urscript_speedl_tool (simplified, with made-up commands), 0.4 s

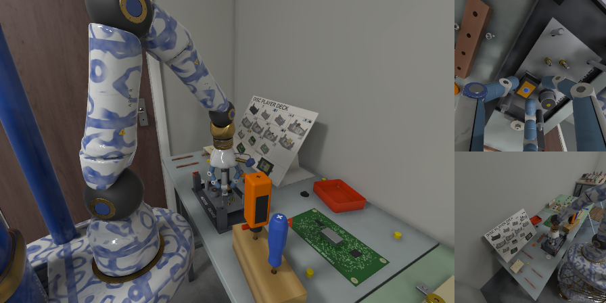R -8 395 603, 3 100 3, -87 4 -49, 38, tips 0 -28 146, 24 14 146, -22 13 145. Base. Camera 437, 0 40 92, 100 0 0

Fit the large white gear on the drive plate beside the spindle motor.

speedl(in_tool([-0.001, -0.003, -0.093, 0.00, 0.00, 0.00]), a=5)
rq_move(184)
set_thumb([0.000, 0.000, 0.003])
set_index([0.000, 0.000, 0.000])
set_middle([-0.004, 0.003, 0.002])
set_base([0.000, 0.000, 0.000])
